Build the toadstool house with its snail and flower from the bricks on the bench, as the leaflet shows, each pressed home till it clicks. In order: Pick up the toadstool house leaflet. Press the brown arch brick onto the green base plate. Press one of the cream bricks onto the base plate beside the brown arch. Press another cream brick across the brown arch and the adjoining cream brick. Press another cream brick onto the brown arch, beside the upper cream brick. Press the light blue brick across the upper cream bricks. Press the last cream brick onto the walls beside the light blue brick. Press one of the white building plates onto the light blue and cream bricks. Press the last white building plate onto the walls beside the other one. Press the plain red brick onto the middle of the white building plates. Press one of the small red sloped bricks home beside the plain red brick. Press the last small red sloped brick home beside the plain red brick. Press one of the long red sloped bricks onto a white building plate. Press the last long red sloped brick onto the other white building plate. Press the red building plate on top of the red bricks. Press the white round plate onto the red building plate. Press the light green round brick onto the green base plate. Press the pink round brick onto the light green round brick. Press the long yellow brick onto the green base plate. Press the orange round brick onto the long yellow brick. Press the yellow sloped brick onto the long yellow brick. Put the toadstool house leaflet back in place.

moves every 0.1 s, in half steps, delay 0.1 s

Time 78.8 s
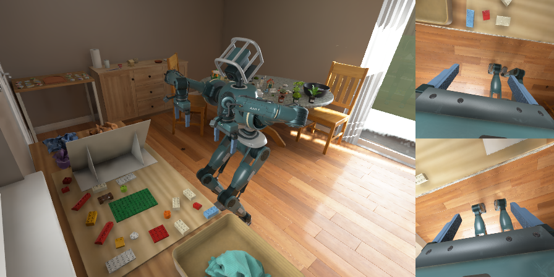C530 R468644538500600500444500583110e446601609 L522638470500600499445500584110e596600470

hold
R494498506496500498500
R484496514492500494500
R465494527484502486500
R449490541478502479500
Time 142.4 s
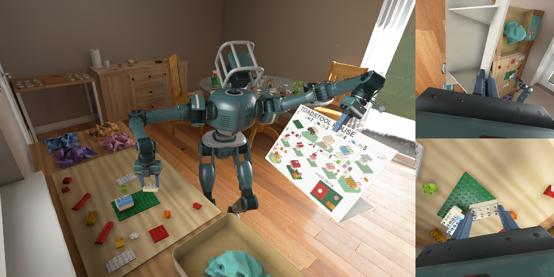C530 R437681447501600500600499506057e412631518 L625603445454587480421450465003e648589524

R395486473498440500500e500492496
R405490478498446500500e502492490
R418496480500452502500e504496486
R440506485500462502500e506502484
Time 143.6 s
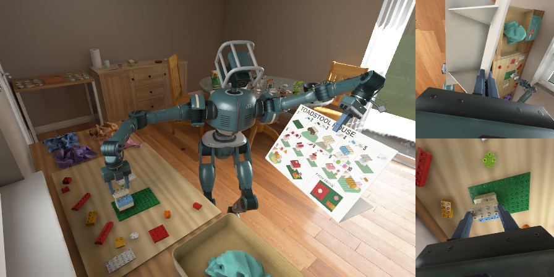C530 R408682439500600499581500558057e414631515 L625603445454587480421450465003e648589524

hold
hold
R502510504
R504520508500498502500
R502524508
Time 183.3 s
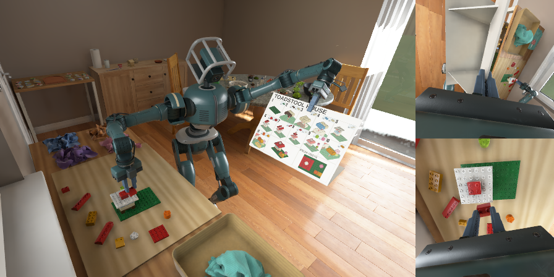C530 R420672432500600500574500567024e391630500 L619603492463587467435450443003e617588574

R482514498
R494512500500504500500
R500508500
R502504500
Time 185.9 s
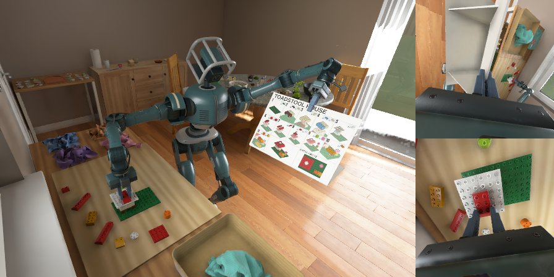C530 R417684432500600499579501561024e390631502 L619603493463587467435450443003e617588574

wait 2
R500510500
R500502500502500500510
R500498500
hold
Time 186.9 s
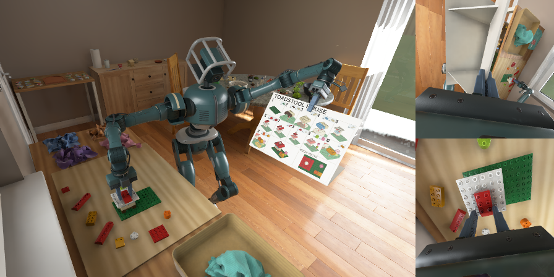C530 R417683432500600500579500561034e390631502 L619603492463587467435450443003e617588574

R498470498
R490452490500504500500
R482444484500504498507
R486450488
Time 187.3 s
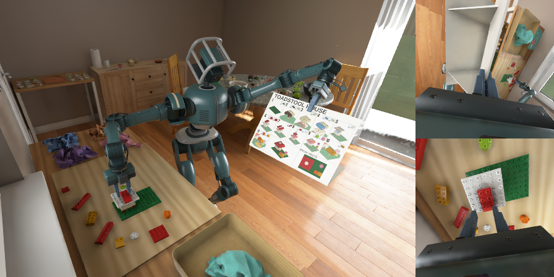C530 R415676430500600500581500559034e390630501 L619603493463587467435450443003e617588574

R494466494500502500500
R500484498
R500496500
hold
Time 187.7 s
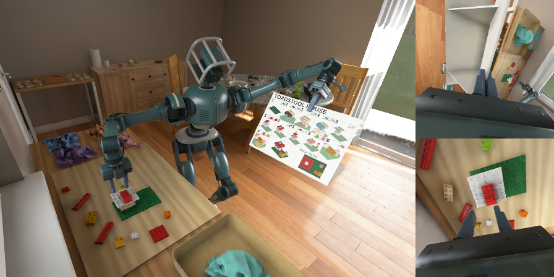C530 R414670429500600500581500558041e392629500 L619603492463587467435450443003e617588574

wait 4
R496502502500506500500
R490506506500514500500
R482510508500522498500
R474514511502532498500
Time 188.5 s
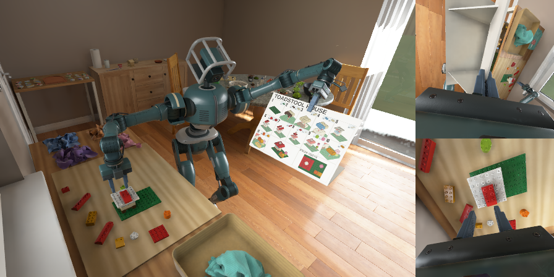C530 R413671429500600500584500554041e391629500 L619603492463587467435450443003e617588574

R466516515502542500500
R460518519502550500500
R453520523502558498500
R449522527502564498500
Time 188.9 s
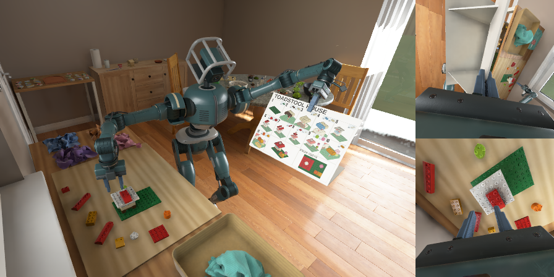C530 R406674432501600501596499528041e388629504 L619603492463587467435450443003e617588574

R443524531502572500500
R441526535504578500500
R437524540504584500500
R435522542504586502500e477494545
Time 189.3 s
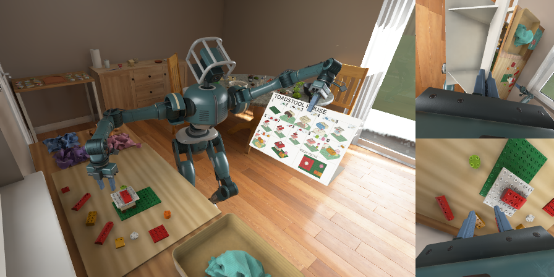C530 R393680440503600503595498469041e382627515 L619603492463587467435450443003e617588574

R431522546504590502500e479496549
R433520548502590502500e481494550
R433518552502592502500
R435514554502592504500
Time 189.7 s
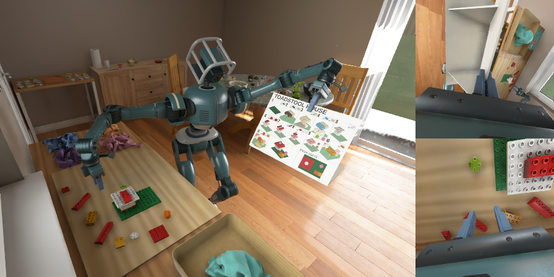C530 R381684448503600503563500423041e379627522 L619603492463587467435450443003e617588574

R437512554502590504500
R439510555502586502500
R443508553502582502500
R447504551502578504500
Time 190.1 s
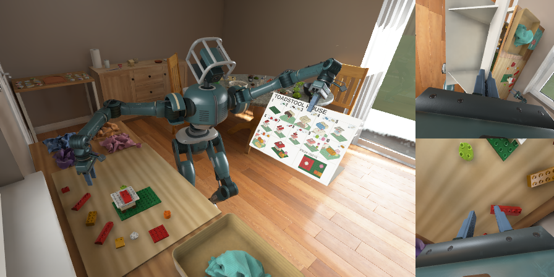C530 R367686460503600502503502400041e376623533 L619603492463587467435450443003e617588574

R453502547500572504500
R459500545500564502500
R465500539500556502500
R469500533500548502500
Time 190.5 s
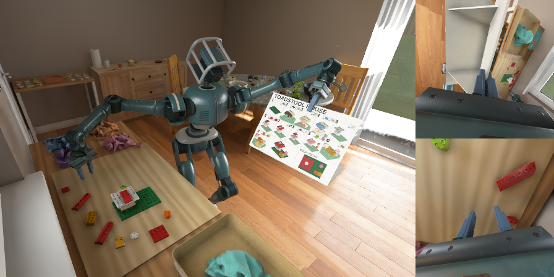C530 R357687470502600501452502412041e375620541 L619603493463587467435450443003e617588574

R475500527500540502500
R481498522500530502500
R488498514500518502500
R494500506500508500500
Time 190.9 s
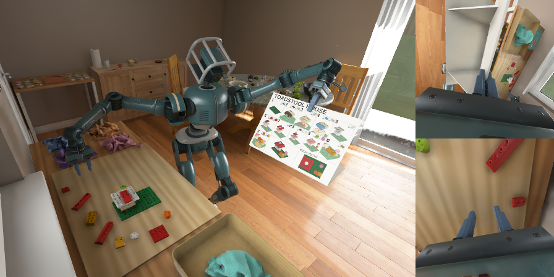C530 R351687476500600500427500432041e376618546 L619603493463587467435450443003e617588574

hold
R500500500500500500500
hold
hold
R486502492
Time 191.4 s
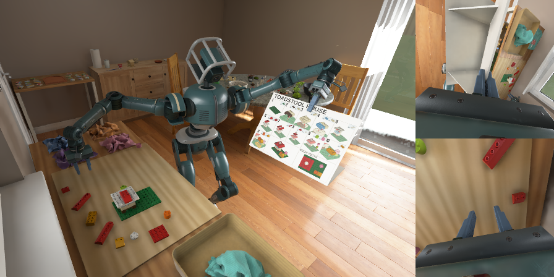C530 R351687477500600500425500434041e376618546 L619603492463587467435450443003e617588574

R470506481
R449510467
R433512458
R429516456
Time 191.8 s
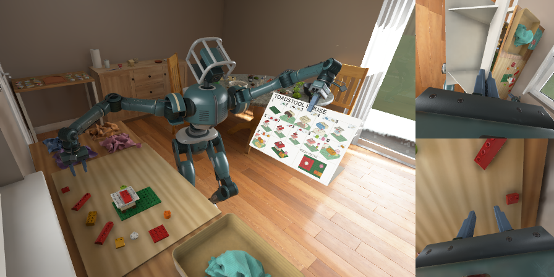C530 R345688473500600500425500433041e376620540 L619603493463587467435450443003e617588574

R435520458
R449524467
R467526479
R482520490
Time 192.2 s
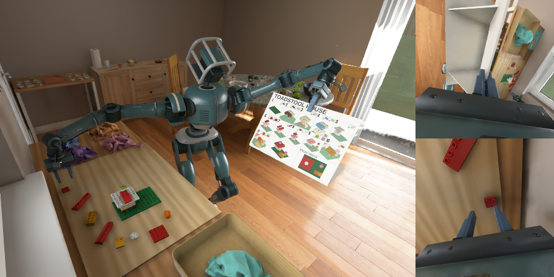C530 R332692464501600501425501433041e379626521 L619603492463587467435450443003e617588574

R492512496
R498508500
hold
R500502500
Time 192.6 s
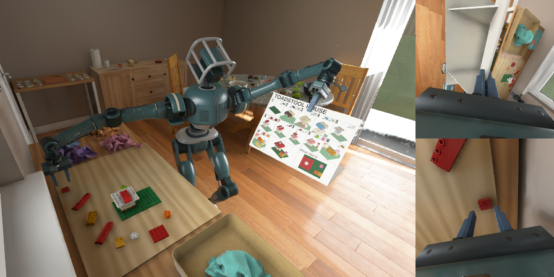C530 R329695463500600500425500433041e382629516 L619603492463587467435450443003e617588574

hold
hold
R500516496
R500528492
R500528492498498500500
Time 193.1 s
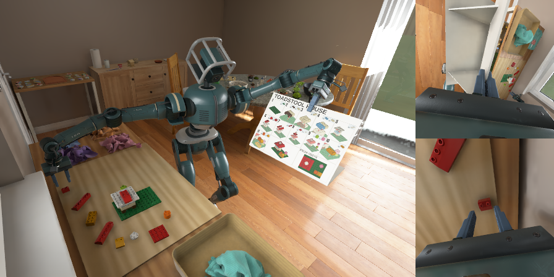C530 R329696463500600500425500433041e382629515 L619603493463587467435450443003e617588574

R500520498498498500492
R500512500500500500500
R500508498
R500506500
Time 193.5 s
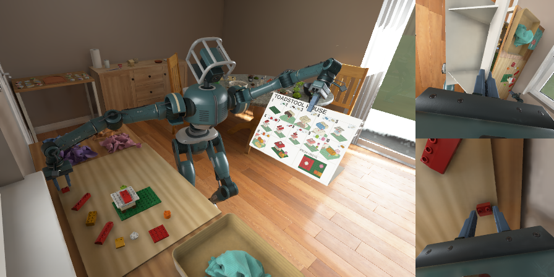C530 R330701462500600500426500433033e383631512 L619603493463587467435450443003e617588574

hold
hold
R498502500500500500480
hold
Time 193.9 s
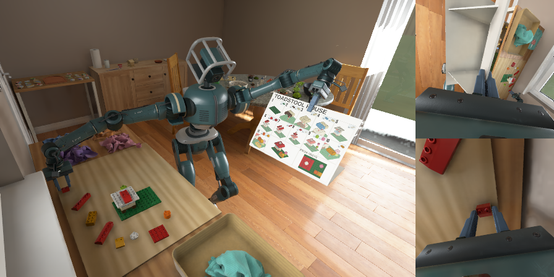C530 R330702462500600500426500433033e384631512 L619603493463587467435450443003e617588574

hold
hold
hold
hold
R500484500
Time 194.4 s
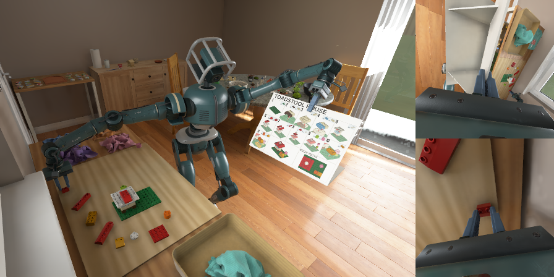C530 R330702462500600500426500433024e384631512 L619603493463587467435450443003e617588574

R502460500
R506428502
R512402502
R526384501e481482544
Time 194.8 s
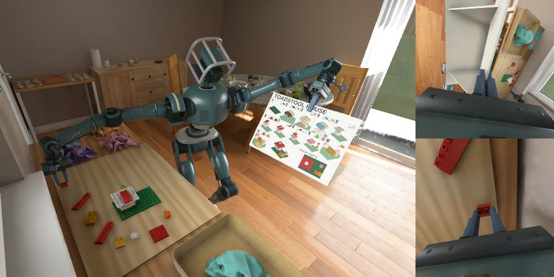C530 R330691462500600500426500433024e382629516 L619603492463587467435450443003e617588574

R544380501500502498500
R572398502500504500500
R600426502502504500500
R622464501502504498500e487496552
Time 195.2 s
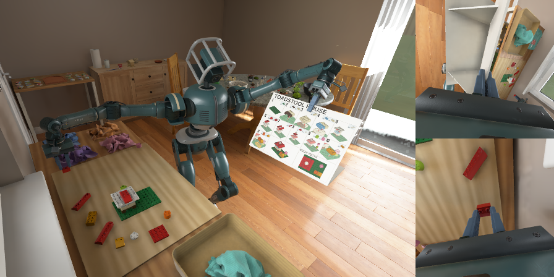C530 R345666462499600500424499435024e377623530 L619603493463587467435450443003e616589574

R636496499500504498500e489504542
R642514499500506498500
R642520501
R632518501502504496500
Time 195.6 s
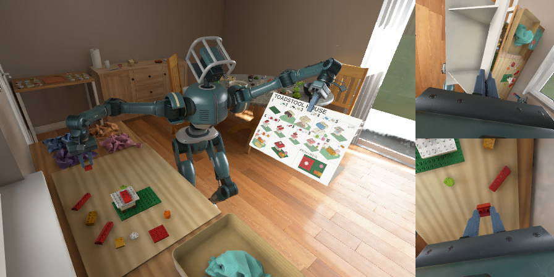C530 R369666462498600499422498437024e376624536 L619603493463587467435450443003e617588575

R614516503502504496500
R582514502e502504488
R556510501500502498500e502506488
R528504501e500506496
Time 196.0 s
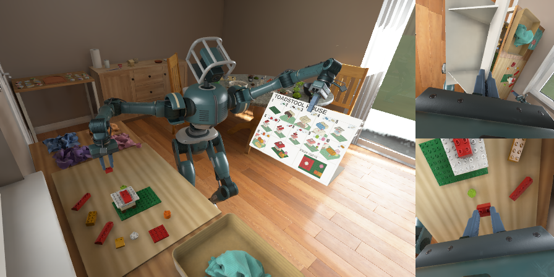C530 R390669462499600500421499439024e376623536 L619603493463587467435450443003e617588575

R510502500
hold
hold
hold
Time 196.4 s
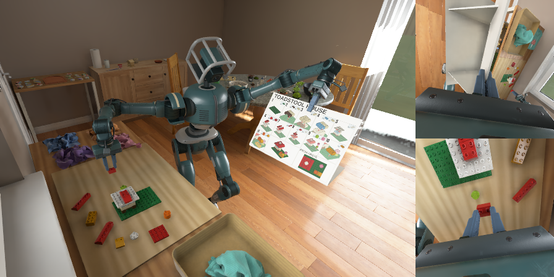C530 R392669462500600499421499439024e376624536 L619603492463587467435450443003e617588575

hold
B504501500
B515503500
B531507500
R502500498502500500500 B544510500
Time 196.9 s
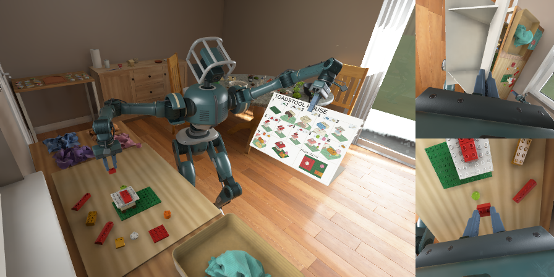C530 R394669461500600499421500439024e377624534 L620602491463587467435450443003e618588573

B548511500
B543509501
B530506501
R498500502 B513503500
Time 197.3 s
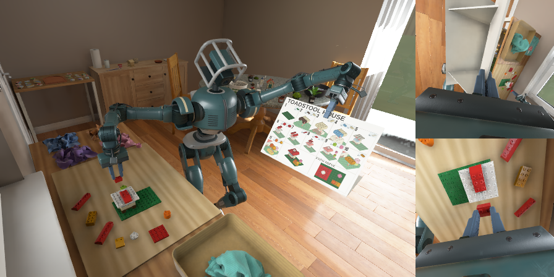C530 R406669445500600500421500439024e389624519 L632603476463587467435450442003e630588558

hold
hold
hold
hold
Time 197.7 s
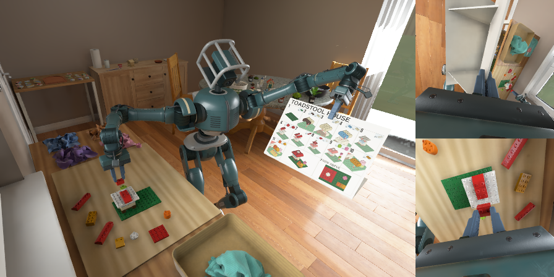C530 R408669443500600500421500439024e391624516 L634602474463587467435450443003e632588555

hold
hold
hold
R498518500
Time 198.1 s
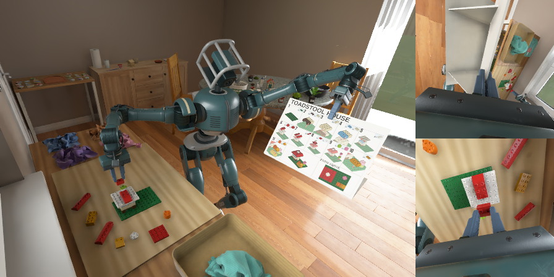C530 R408669443500600500421500439024e391624516 L634603473463587467435450443003e632588555

R498534502
R498530502
R498516500
R500508500
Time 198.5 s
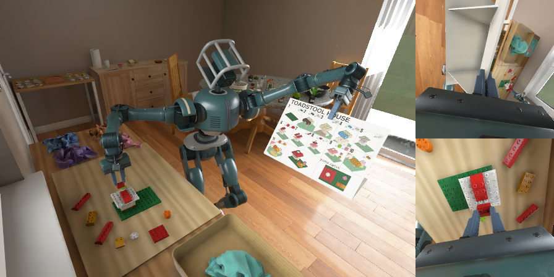C530 R408675443500600500421500439024e391624517 L634603473463587467435450443003e632588555

R500504500
R500502500
hold
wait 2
R502510504498498500500
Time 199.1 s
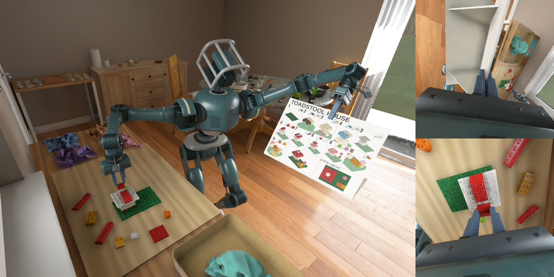C530 R408675443500600500421500439024e391624517 L634603473463587467435450443003e632588555

R504520506498494500500
R502522504
R500520500
R500518500
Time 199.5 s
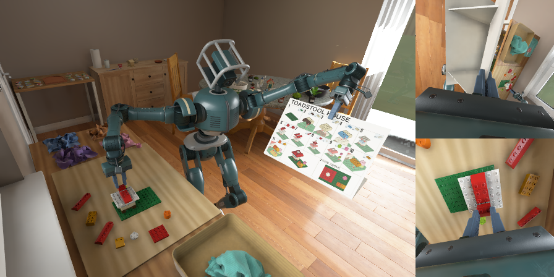C530 R408679444500600499422500437024e391624518 L634603473463587467435450443003e632588555

R502514498
R502512498
R500512500
hold
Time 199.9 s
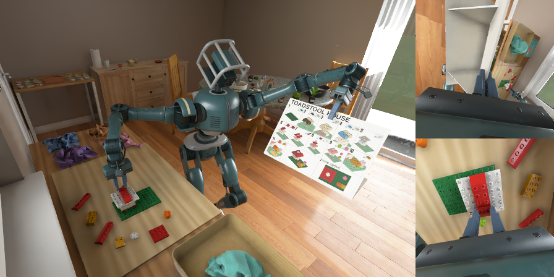C530 R409682444500600499422500437024e391624517 L634603473463587467435450443003e632588555

R500502498
hold
R502502500
R502510502
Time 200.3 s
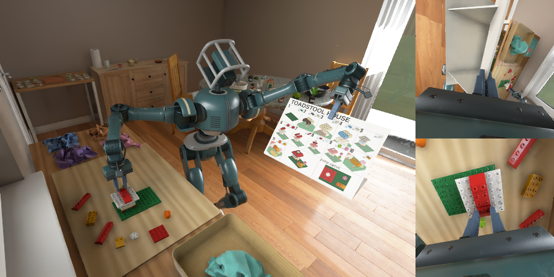C530 R409683443500600499422500437024e391624517 L634603473463587467435450443003e632588555

R500516500
R498518500
R498518500
hold
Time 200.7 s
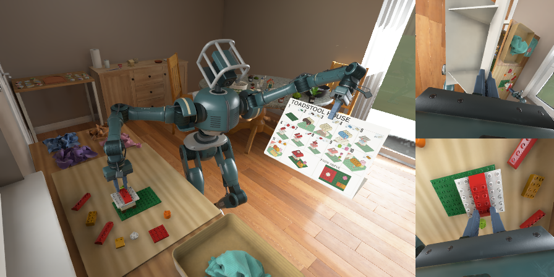C530 R409684443500600499422499437024e391623517 L634603474463587467435450443003e632588555

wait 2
R500508502
R500500502502500500510
hold
R500500500500500500500
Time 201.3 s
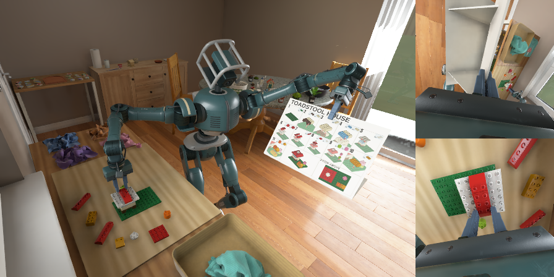C530 R409684444500600500422500437032e391623517 L634603473463587467435450443003e632588555

hold
hold
hold
R500482500
R494466500500498500500e500504500
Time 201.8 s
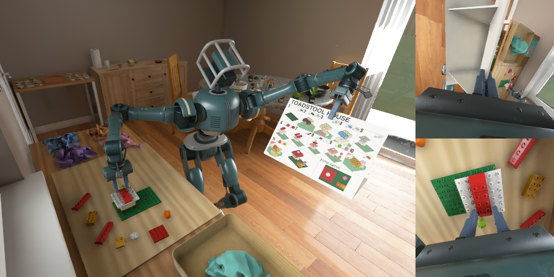C530 R409683444500600499422500437034e391623517 L634603473463587467435450443003e632588555

R474458501500490500500e498508508
R448464501500480500540
R420488502500468500540
R404516502500462500540
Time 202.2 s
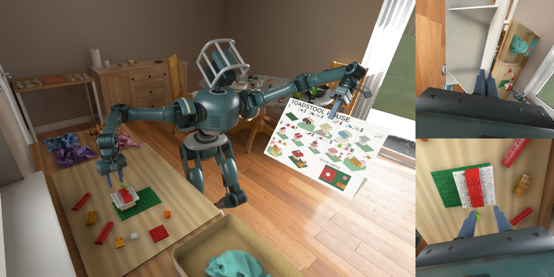C530 R401676443500600499429500430044e391624518 L634602473463587467435450443003e632588556

R396534499500458500540
R396540499500458500540
R398542499500458502539e502508484
R400542500500460502500e503516474
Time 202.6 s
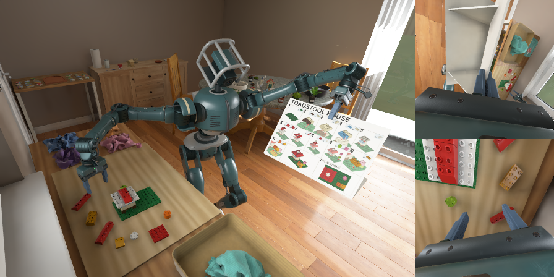C530 R380682443501600500453500412080e391624518 L634603473463587467435450443003e632588556

R408542500500464502500
R424540500500468502500
R446536501500476502500
R468530499500486502500
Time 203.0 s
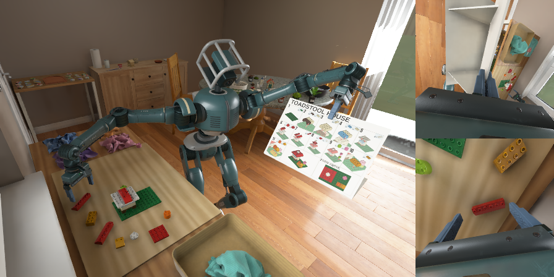C530 R361692444500600500478500403105e392627511 L634603473463587467435450443003e632588555

R486520498
R496514498500498500500
R500508500
hold
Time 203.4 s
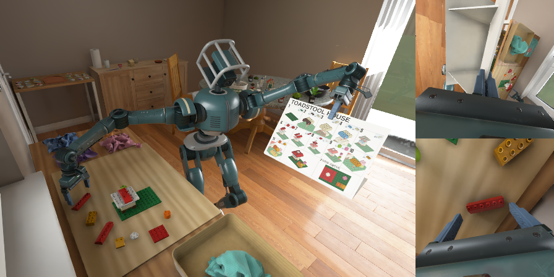C530 R359695443500600500480501402105e393627509 L634603473463587467435450443003e632588555

hold
R498502500
hold
R500500500
hold
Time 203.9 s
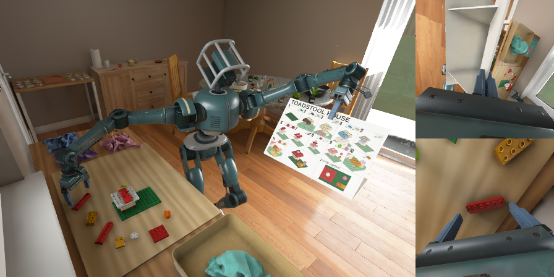C530 R359696443500600500480500402105e393627509 L634603473463587467435450443003e632588555

hold
R500514498
R500526496
R502526496
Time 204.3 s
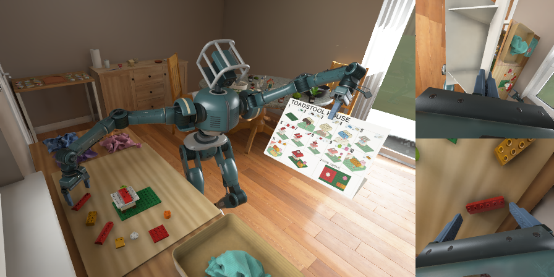C530 R359696443500600500480500402105e393627509 L634603473463587467435450443003e632588555

R500520498498498500492
R500514500
R500508500500500500500
R500504500
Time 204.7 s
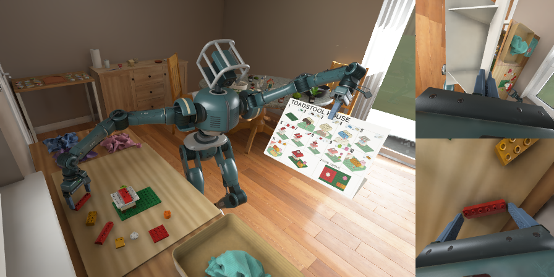C530 R359701443500600500481500402097e393628508 L634603473463587467435450443003e632588555

hold
hold
R500500500500500500480
hold
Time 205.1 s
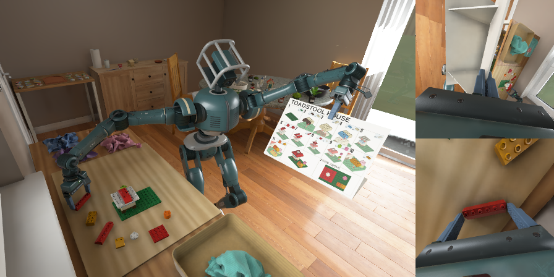C530 R359701443500600500481500402095e393628507 L634603473463587467435450443003e632588555

hold
hold
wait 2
R500484500
R504464500500498500500
